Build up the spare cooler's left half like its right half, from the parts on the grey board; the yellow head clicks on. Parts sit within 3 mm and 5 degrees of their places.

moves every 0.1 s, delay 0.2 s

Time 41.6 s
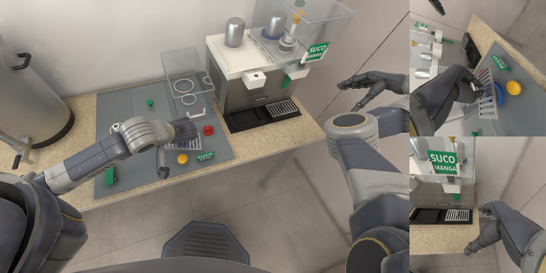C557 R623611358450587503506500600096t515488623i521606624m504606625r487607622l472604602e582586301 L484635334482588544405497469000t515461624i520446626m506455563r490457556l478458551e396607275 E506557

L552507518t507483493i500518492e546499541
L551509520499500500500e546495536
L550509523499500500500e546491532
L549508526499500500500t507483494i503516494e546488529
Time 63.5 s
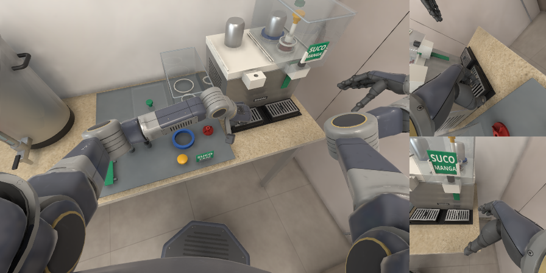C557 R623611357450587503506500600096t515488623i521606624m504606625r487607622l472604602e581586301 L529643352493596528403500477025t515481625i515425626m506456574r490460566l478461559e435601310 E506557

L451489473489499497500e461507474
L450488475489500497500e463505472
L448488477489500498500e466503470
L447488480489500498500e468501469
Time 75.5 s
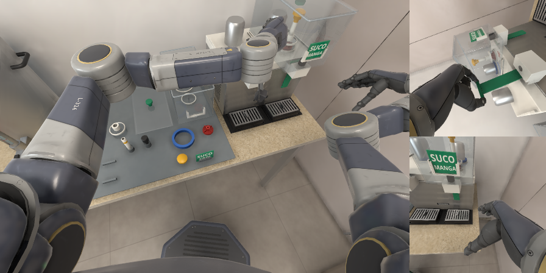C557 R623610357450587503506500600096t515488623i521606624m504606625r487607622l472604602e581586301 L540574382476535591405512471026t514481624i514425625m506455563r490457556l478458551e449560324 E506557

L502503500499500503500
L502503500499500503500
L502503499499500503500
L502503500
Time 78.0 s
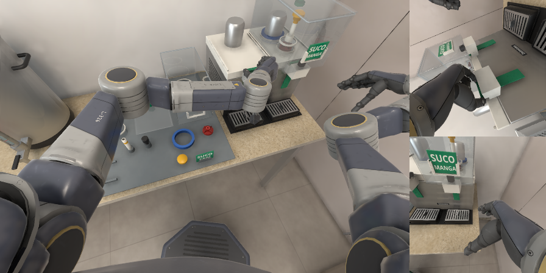C557 R622611357450587503506500600096t515488623i521606624m504606625r487607622l472604602e581586301 L544603383472535589405500470026t514481624i514425625m506455563r490457556l478458551e456572323 E506557

hold
hold
R495502495 Lt501481496i503519496
R491505490 Lt501500500i500501500
R485510483 Lt500501500i500499500
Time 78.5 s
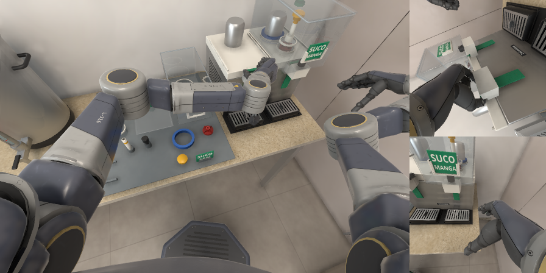C557 R623611358450587503506500600096t515488623i521606624m504606625r487607622l472604602e581586301 L544603383472535589405500470026t513481624i514425625m506455563r490457556l478458551e456572323 E506557

R479514477 Lt501502500i500498500
R473519470 Lt501503500i500497500
R468523464 L498499498t502508500i501493500m500501503r500501502l500501501
R466525462500499501500 L499497497t503511500i501489500m500501507r500503503l501503503
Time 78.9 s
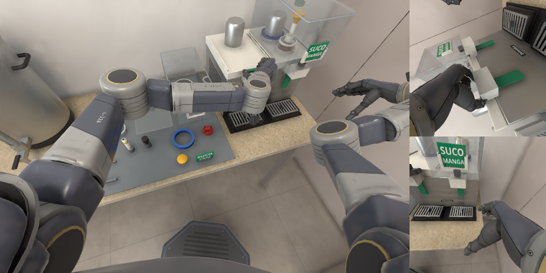C557 R617615351450587503506500600096t515488623i521606624m504606625r487607622l472604602e574594300 L544603383472535589405500470030t512484624i514422625m506455563r490457556l478458551e456572323 E506557

R467525462 L500495496t502508500i501492500m500502507r500502506l500501504
R470522465e481540465 L501491494t501502500i500499500m500500506r500501504l501501503
R473520469e487541456 L501489492m500500505r500500503l501500505
R473520470e485534457 L499485489t500498500r500500502
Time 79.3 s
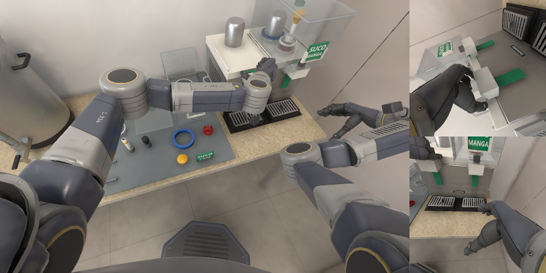C557 R603626335450587503506500600096t515488623i521606624m504606625r487607622l472604602e560609293 L544603382472535589405500470044t515494624i515412625m506457569r490460559l478461553e456572323 E506557

R470522468 L496478484r500500502l500500504
R469523466500499500500 L490470478r500500502l500500502e490484503
R472520469 L483464473r500500502e486481503
R478515476 L479462471r500500502e484483502
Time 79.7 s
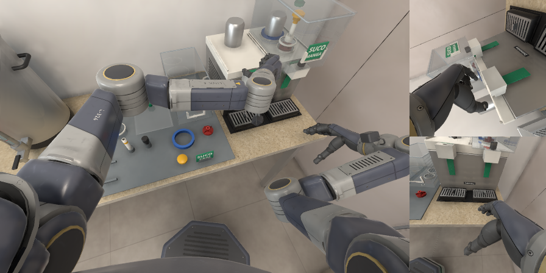C557 R590636322450587503506500600096t515488623i521606624m504606625r487607622l472604602e551625274 L544596377472535589404500470042t515492624i515414625m506457574r490460563l479461558e455569323 E506557

R485510483 L479463472e485483501
R492506490 L481469477e485484501
R497503496 L486478484e490488500
L491487490e494494500
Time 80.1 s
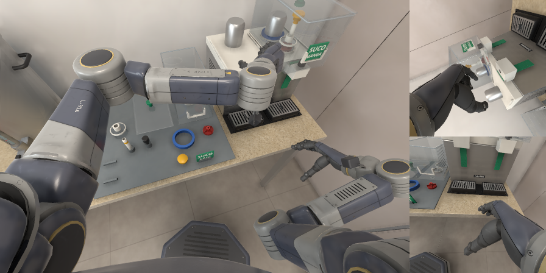C557 R581643312450587503505500600096t515488623i521606624m504606625r487607622l472604602e545632256 L536581366473535589404500471042t515492624i515414625m506457574r490460566l479461559e449562325 E506557

Le498497500
L499498498
hold
hold
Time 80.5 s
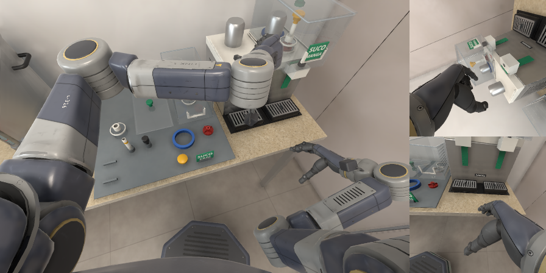C557 R580644311450587503505500600096t515488623i521606624m504606625r487607622l472604602e545632254 L532574361472535589404500471042t515492624i515414625m506457574r490460566l479461559e445558325 E506557

R499499499
hold
R499497499 L499497499
R499492499e501493501 L499492499e499494500
R499486499e500486500 L499486499e499487500
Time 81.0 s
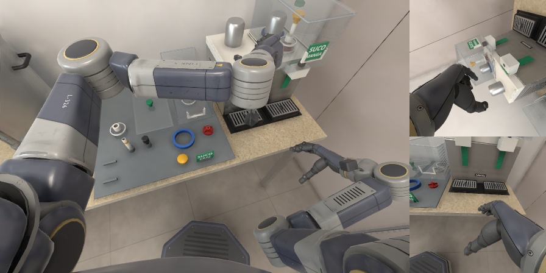C557 R580644311450587503505500600096t515488623i521606624m504606625r487607622l472604602e545632254 L532574361472535589405500470042t515492624i515414625m506457574r490460566l479461559e446558325 E506557

R500481499e500481501 L499481499e499482500
R499477499e501479503 L499478499e500480500
R499474499e501478505 L499474499e500478500
R499477499e500479504 L499476499e500479500
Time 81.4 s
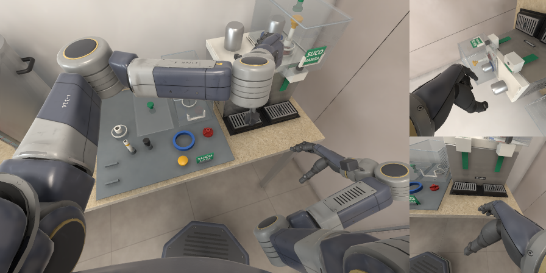C557 R580643311450587503505500600096t515488623i521606624m504606625r487607622l472604602e545632254 L532574361472535589405500470042t515492624i515414625m506457574r490460566l479461559e446557325 E506557

R499480499e500480502 L499480499e500481500
R499481499e501480500 L499482499e500482500
R500480499e501480500 L499481498e500481500
R500479499e501480501 L499479498e500480500
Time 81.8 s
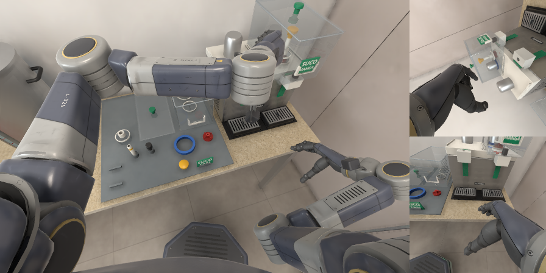C557 R580642311450587503505500600096t515488623i521606624m504606625r487607622l472604602e545632255 L532572361472535589405500470042t515492624i515414625m506457574r490460566l479461559e446557325 E506557

R499480499e500480501 L499480499e500481500
R499480499e500480501 L499480499e500481500
R499480499e500480501 L499479499e500481500
R499480499e500480502 L499479499e500480500
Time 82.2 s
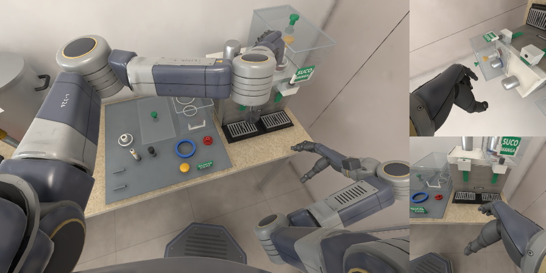C557 R580642311450587503505500600096t515488623i521606624m504606625r487607622l472604602e545632255 L532572361472535589405500470042t515492624i515414625m506457574r490460566l479461559e446557325 E506557

R499481499e500480500 L499482499e499481500
R499481499e500480500 L499481499e499481500
R499480499e500480500 L499480498e500481500
R499479499e501480501 L499479498e500481500
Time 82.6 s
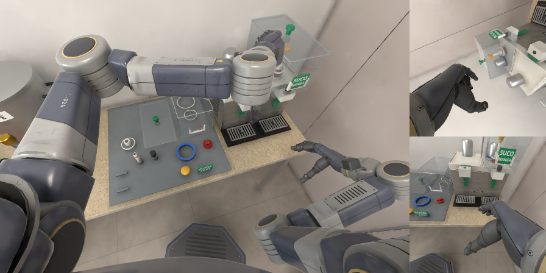C557 R580642311450587503505500600096t515488623i521606624m504606625r487607622l472604602e545632255 L532573361472535589405500470042t515492624i515414625m506457574r490460566l479461559e446557324 E506557

R499479499e500480502 L499479499e500481500
R499483499e500480500 L499482499e499482500
R499488499e500482496 L499488499e499485500
R499494499e500490496 L499494499e499492500
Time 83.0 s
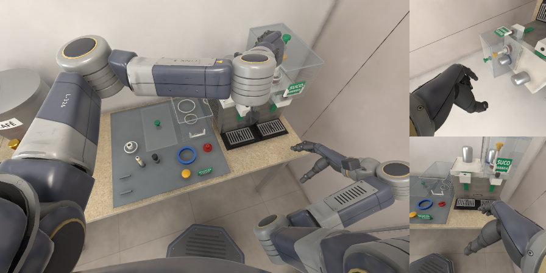C557 R580642311450587503505500600096t515488623i521606624m504606625r487607622l472604602e545632255 L532572361472535589405500470042t515492624i515414625m506457574r490460566l479461559e446557325 E506557

Re501497500
L499499499
hold
hold
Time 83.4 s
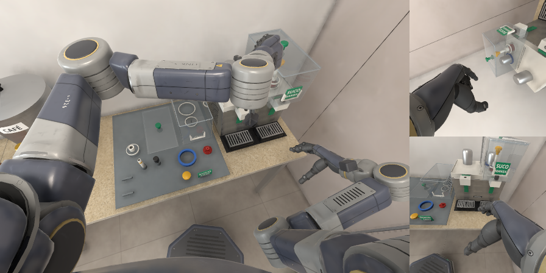C557 R580644311450587503505500600096t515488623i521606624m504606625r487607622l472604602e545632254 L532575361472535589405500470042t515492624i515414625m506457574r490460566l479461559e446558325 E506557

hold
B503498500
B511493500
B521486499
L503501503500500500500 B531480499
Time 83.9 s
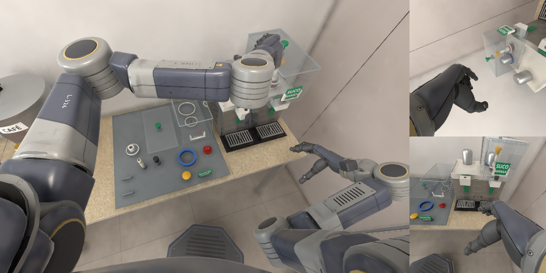C557 R580643311450587503505500600096t515488623i521606624m504606625r487607622l472604602e545632254 L532574361472535589405500470042t515492624i515414625m506457574r490460566l479461559e446558325 E506557

B539475499
B545472499
L502501501 B548469498
B549468498
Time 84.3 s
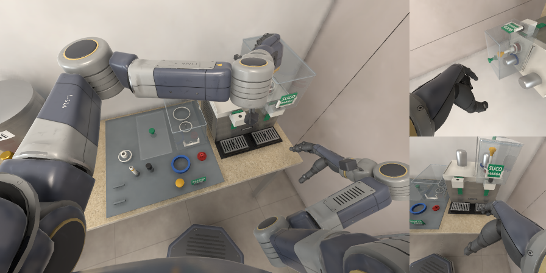C557 R581643312450587503505500600096t515488623i521606624m504606625r487607622l472604602e546632255 L532574362472535590404500470042t515492624i515414625m506457574r490460566l479461559e446558326 E506557

B549468498
B547470499
B543473499
B537477499
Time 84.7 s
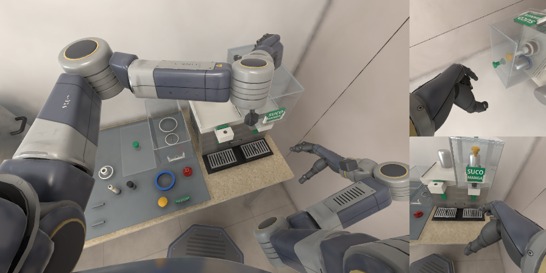C557 R580644311450587503505500600096t515488623i521606624m504606625r487607622l472604602e545632253 L532574361472535589405500470042t515492624i515414625m506457574r490460566l479461559e445558324 E506557

B529481499
B520487499
B510494499
hold
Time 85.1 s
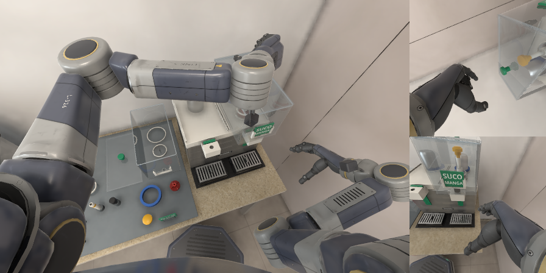C558 R580644310450587502505500600096t515488623i521606624m504606625r487607622l472604602e544632252 L532575361472535589405500470042t515492624i515414625m506457574r490460566l479461559e444558323 E506557

hold
hold
hold
hold
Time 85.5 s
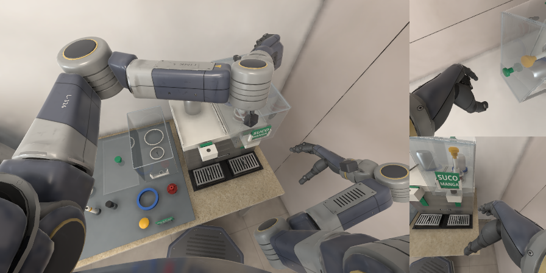C557 R580643310450587503505500600096t515488623i521606624m504606625r487607622l472604602e545632253 L531574360472535589405500470042t515492624i515414625m506457574r490460566l479461559e445558324 E506557

hold
hold
hold
hold
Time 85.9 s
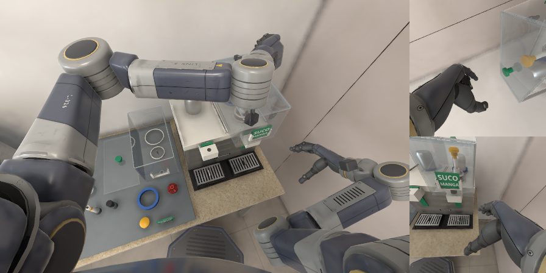C557 R580644311450587503505500600096t515488623i521606624m504606625r487607622l472604602e544632254 L532574361472535589405500470042t515492624i515414625m506457574r490460566l479461559e445558324 E506557

hold
Li501499500m500500502
Lt500505501i502494501m499498514r500500504l500501501
Lt500512500i504487500m498487534r499497528l501502516
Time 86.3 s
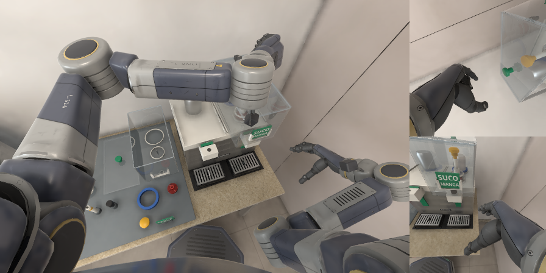C557 R580643311450587503505500600096t515488623i521606624m504606625r487607622l472604602e545632254 L532574361472535589404500470042t515492624i515414625m506457574r490460566l479461559e446558325 E506557

Lt500517499i505487500m498458546r497469552l499488540
Lt500515498i504487498m499447535r497441549l494455545
Lm500453515r499443525l492435524
Lm500476501r500467505l495452504
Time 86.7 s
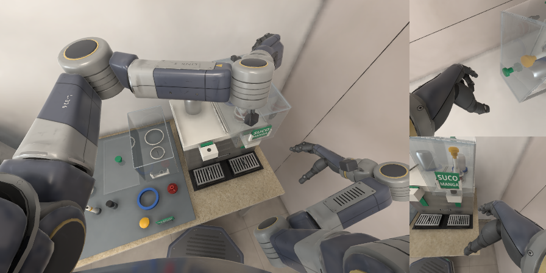C557 R580644311450587503505500600096t515488623i521606624m504606625r487607622l472604602e545632254 L532574361472535589405500470066t515504625i519402626m504443610r489456597l480463579e445558324 E506557

Lm500489500r500484498l499476493
Lm500495500l500492496
L496502497499500500500
L493505493498501500500
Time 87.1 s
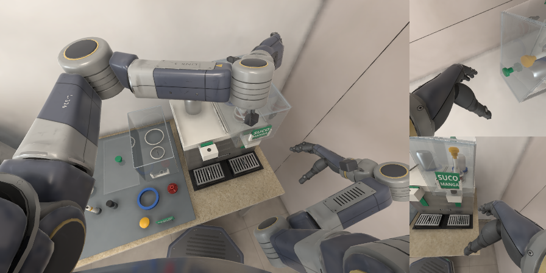C557 R580643311450587503505500600096t515488623i521606624m504606625r487607622l472604602e545632254 L532574361472535589404500470096t515512623i521394624m504396625r487398623l472400605e446558325 E506557

L486509486496503500500
L478515479493504500500
L471521473491505501500
L466524469489506501500e462511492
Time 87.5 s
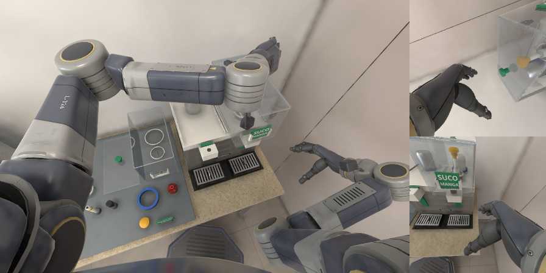C557 R580644311450587503505500600096t515488623i521606624m504606625r487607622l472604602e544632254 L529577358474538589404499472096t515512623i521394624m504394625r487394622l472395602e442559324 E506557

L463526467488506501500e458513488
L463527467488506501500e454514485
L463529468487507501500
L463530470487507501500
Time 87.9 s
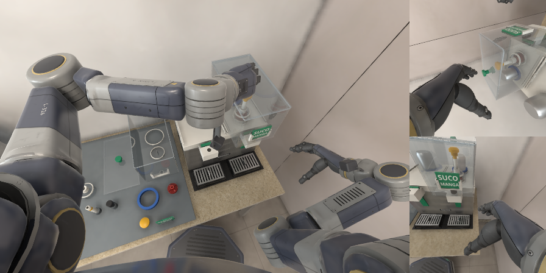C557 R580644311450587503505500600096t515488623i521606624m504606625r487607622l472604602e545632253 L515588346481551584402494482096t515513623i521394624m504394625r487394622l472395602e426565321 E506557

L464531472488506501500
L464533473488506501500e451512460
L464534474487507501500e451506452
L465535475487507501500e456502448
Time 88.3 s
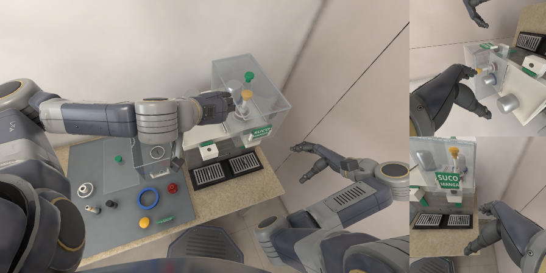C557 R580643311450587503505500600096t515488623i521606624m504606625r487607622l472604602e545632254 L500601333489566575401490493096t515513623i521394624m504394625r487394622l472395602e405572310 E506557

L466535476488506501500e460495447
L466536478488506501500e466487448
L466538480488507501500e473476454
L466540481487507501500
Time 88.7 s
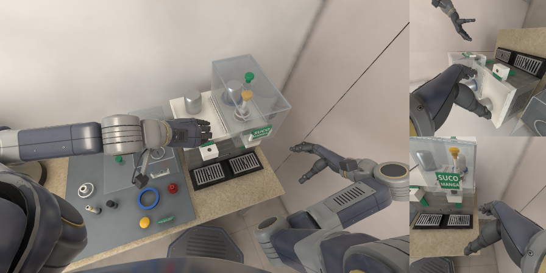C557 R580643311450587503505500600096t515488623i521606624m504606625r487607622l472604602e545632254 L485617322495578562401489506096t515513623i521394624m504394625r487394622l472395602e385573288 E506557

L467540482487507501500
L468540483488507501500
L468541485488506501500e500482498
Re500500500 L468542486488506501500
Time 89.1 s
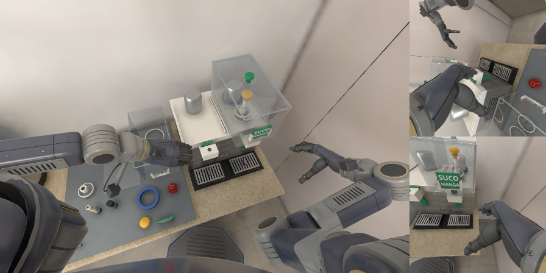C557 R580643311450587503505500600096t515488623i521606624m504606625r487607622l472604602e545632254 L470635313500589546402490519096t515513623i521394624m504394625r487394622l472395602e376560273 E506557

L469543486488507501500
L470544485488508501500
L472544486488508500500
L473544488488507500500e505532499
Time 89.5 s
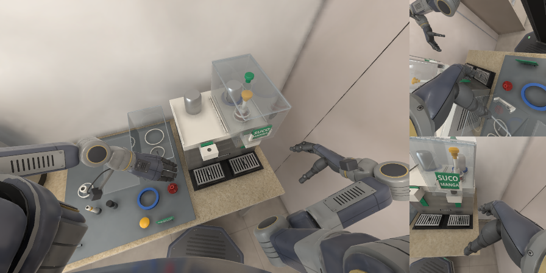C557 R580643311450587503505500600096t515488623i521606624m504606625r487607622l472604602e545632254 L455654306501595530405492529096t515513623i521394624m504394625r487394622l472395602e375561268 E506557

L475546490488507501500e508532506
L477547492489507502500e511539504
L481543494490506501500e513541500
L486537495492504501500e514536500
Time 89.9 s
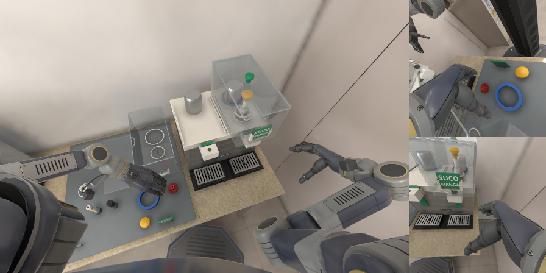C557 R580643311450587503505500600096t515488623i521606624m504606625r487607622l472604602e545632254 L443675301504599512408499540096t515513623i521394624m504394625r487394622l472395602e377577266 E506557

L491527496495502501500
L496517498498501501500
L499508499
hold
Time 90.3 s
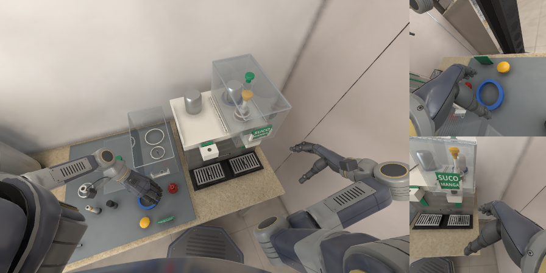C557 R580643311450587503505500600096t515488623i521606624m504606625r487607622l472604602e545632254 L437691298503600499411503546096t515513623i521394624m504394625r487394622l472395602e382592265 E506557

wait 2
L500500499
hold
L501503500
L502506500
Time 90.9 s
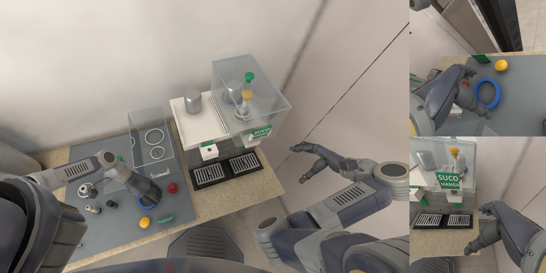C557 R580643311450587503505500600096t515488623i521606624m504606625r487607622l472604602e545632254 L436693298502600499411503546096t515513623i521394624m504394625r487394622l472395602e383593266 E506557

L503510499
L502514499
L502516499500501500500
L502515500
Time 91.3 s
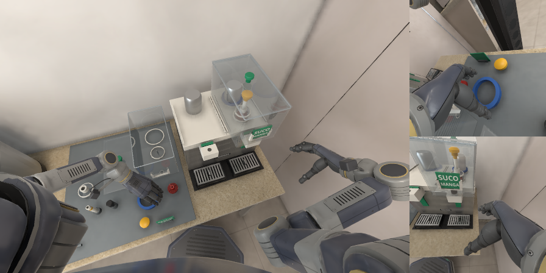C557 R580643311450587503505500600096t515488623i521606624m504606625r487607622l472604602e545632254 L437696299502600499411503546096t515513623i521394624m504394625r487394622l472395602e384595266 E506557

L501510500e507512497
L500506499e505510493
hold
hold
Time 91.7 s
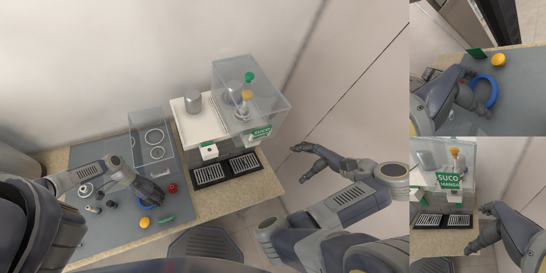C557 R580643311450587503505500600096t515488623i521606624m504606625r487607622l472604602e545632254 L437703299503600498412503547096t515513623i521394624m504394625r487394622l472395602e388601266 E506557

Lt500499500i500501500m500501500l500501500
Lt500495502i500505502m500505500r500505500l500504502
Lt500491501i500506501l500503502
Lt500491501i500507501m500505500r500504500
